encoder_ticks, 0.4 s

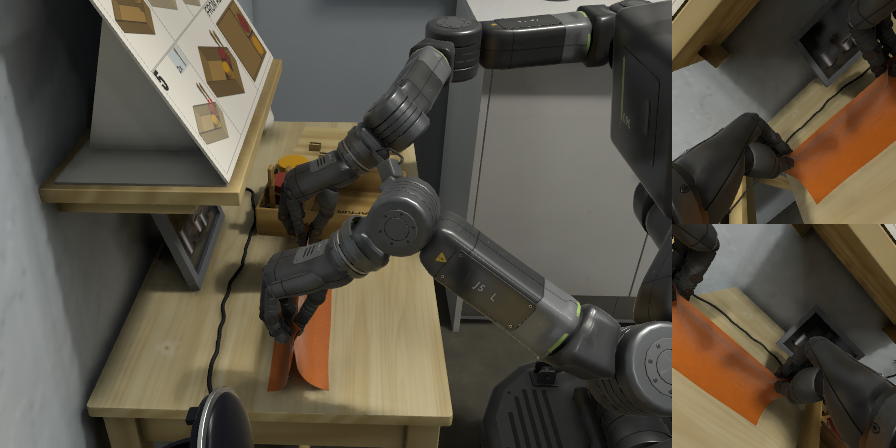R joints 98 -8 -91 65 -135 73 -107, 623 152 94, 16 -1 -99, 98 13 16, 0, tips 14 38 125, 23 49 125, 4 49 125, -13 47 122, -28 49 109. L joints 53 46 -20 95 47 -74 10, 624 347 94, 16 0 -99, -98 15 -16, 0, tips 14 -37 126, 21 -49 125, 3 -47 126, -12 -47 122, -27 -49 109. Torso joints 174. Base. Camera 542 985 641, 3 -85 -53, -100 -4 0
3168,1961,1007,2793,508,2877,831,0,14,38,125,23,49,125,4,49,125,-13,47,122,-28,49,109,2647,2567,1818,3126,2583,1202,2159,0,14,-37,126,21,-49,125,3,-47,126,-12,-47,122,-27,-49,109,174,0,0,2048

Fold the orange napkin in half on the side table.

3191,1951,1006,2751,487,2846,819,0,17,55,119,20,39,122,4,45,124,-13,48,122,-28,48,109,2689,2544,1816,3091,2565,1234,2139,0,16,-57,118,20,-40,121,4,-43,123,-12,-48,122,-27,-49,109,174,0,0,2048
